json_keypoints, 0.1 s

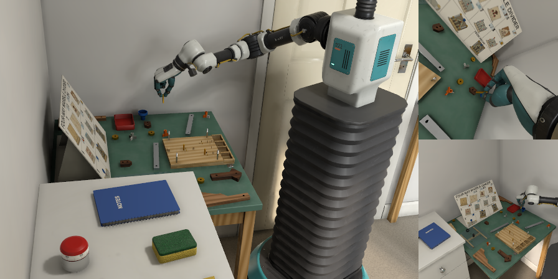R 425 -567 175, -9 -25 -96, 92 -39 1, 0, tips 16 39 124, 16 56 125, 6 44 68, -10 41 61, -22 40 55. Base. Camera 1411 935 978, -56 -67 -49, -79 61 6
{"arm": {"points": [436.1, -537.3, 290.6, 415.8, -563.3, 174.8, 434.3, -571.0, 175.0], "thumb": [15.6, 38.6, 124.4], "index": [16.4, 55.6, 125.4], "middle": [6.4, 43.8, 68.2], "ring": [-9.5, 41.2, 61.0], "little": [-21.6, 40.4, 55.3]}, "base": [0.0, 0.0, 0.000]}

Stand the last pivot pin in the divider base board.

{"arm": {"points": [410.8, -486.1, 271.3, 392.0, -498.6, 153.0, 409.2, -508.8, 153.1], "thumb": [16.0, 43.6, 122.8], "index": [17.1, 50.3, 123.7], "middle": [6.4, 43.6, 68.8], "ring": [-9.6, 41.3, 60.9], "little": [-21.4, 40.4, 55.3]}}
